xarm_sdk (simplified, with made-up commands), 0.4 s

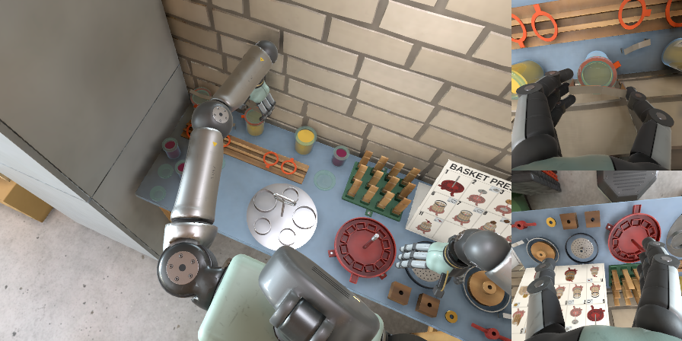R 351 -291 267, -1 0 -100, 0 100 0, 126, tips 0 -75 145, 23 74 147, 0 74 147, -23 74 147. L 693 365 150, 0 0 -100, 19 98 0, 82, tips 0 52 144, 23 -43 146, 0 -47 146, -23 -41 146. Base. Camera 8 40 1291, 37 18 -91, 41 -91 -1
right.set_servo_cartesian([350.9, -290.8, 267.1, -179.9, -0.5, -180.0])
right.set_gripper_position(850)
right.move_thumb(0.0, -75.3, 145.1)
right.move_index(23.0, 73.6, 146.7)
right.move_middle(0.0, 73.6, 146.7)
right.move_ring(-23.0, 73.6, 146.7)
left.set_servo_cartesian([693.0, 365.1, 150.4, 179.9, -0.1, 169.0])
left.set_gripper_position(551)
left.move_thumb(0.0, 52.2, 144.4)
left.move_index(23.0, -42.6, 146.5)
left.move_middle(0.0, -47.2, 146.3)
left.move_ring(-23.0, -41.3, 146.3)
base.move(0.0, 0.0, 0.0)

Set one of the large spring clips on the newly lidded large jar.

right.set_servo_cartesian([351.0, -290.8, 267.1, -179.9, -0.4, -180.0])
left.set_servo_cartesian([694.0, 363.5, 136.1, 179.9, -0.1, 169.0])
left.set_gripper_position(447)
left.move_thumb(0.0, 49.2, 144.6)
left.move_index(23.0, -42.1, 146.5)
left.move_middle(0.0, -41.3, 146.3)
left.move_ring(-23.0, -41.2, 146.4)
base.move(0.0, 0.1, 0.0)
